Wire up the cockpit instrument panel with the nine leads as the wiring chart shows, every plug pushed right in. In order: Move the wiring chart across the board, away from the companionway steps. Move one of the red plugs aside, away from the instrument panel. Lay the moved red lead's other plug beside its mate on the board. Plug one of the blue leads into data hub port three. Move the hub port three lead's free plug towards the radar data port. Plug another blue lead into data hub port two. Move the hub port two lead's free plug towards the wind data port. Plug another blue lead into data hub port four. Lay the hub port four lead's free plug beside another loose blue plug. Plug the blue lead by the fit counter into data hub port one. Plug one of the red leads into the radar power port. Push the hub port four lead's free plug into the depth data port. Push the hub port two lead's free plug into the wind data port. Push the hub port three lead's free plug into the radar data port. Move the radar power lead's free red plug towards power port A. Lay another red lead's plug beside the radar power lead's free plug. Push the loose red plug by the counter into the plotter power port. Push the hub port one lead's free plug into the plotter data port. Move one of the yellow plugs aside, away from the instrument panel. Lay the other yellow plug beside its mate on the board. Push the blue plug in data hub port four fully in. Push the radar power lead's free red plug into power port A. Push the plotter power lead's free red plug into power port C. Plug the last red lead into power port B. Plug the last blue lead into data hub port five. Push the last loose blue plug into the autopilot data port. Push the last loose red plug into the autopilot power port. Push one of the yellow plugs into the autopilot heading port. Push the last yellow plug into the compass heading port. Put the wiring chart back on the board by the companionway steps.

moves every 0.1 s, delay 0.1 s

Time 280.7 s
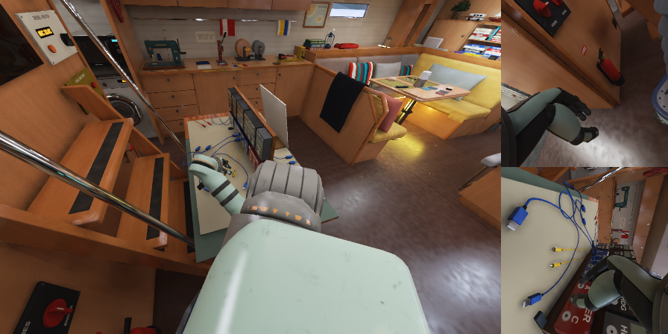C545 R480631377564575519472500596012t513522605i513557606m505537562e515627304 L445719157500600501589501455023t512478604i518443605m504443605e498613130 E427544

R461504497500530499500e427483500
R463509497500530500500e434477501
R467516498500529500500
R471522499500528500500
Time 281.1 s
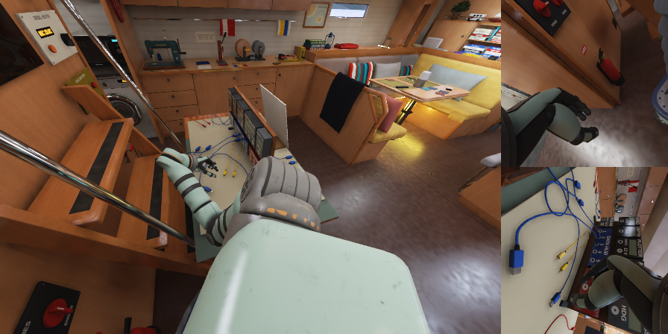C545 R464634375566574488518500598012t513522605i513557606m505537562e483621305 L445719158500600501589500455023t512478604i518443605m504443605e499613130 E427544

R475526498500525500500
R480527498500520500500
R488526498500512501500
R494523499501506502500
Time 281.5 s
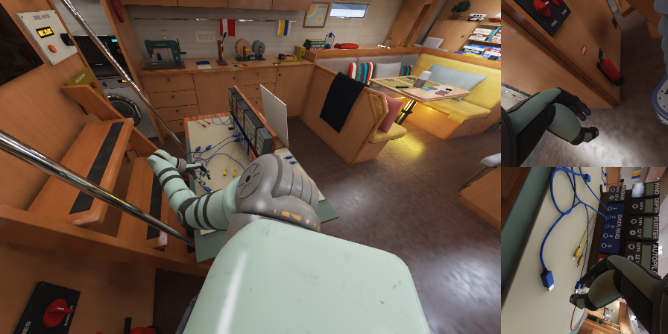C545 R454646374559573466551500586012t513522605i513557606m505537562e465607311 L445719157500600501589500455023t512478604i518443605m504443605e499613130 E427544

R498517500
R501511500
R501505499
hold
